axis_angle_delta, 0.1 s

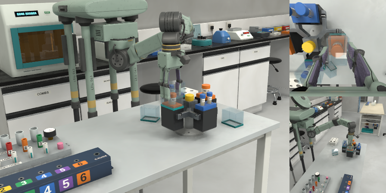R 777 -133 975, 0 0 -100, 1 -100 0, 47. Base. Camera 1645 -843 1302, -79 54 -29, 57 82 -4

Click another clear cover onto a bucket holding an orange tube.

position: 0.0 0.0 -1.4; rotation: 0.07 1.00 -0.06 0.3; gripper: 3.5
base: 0.0 0.0 0.0
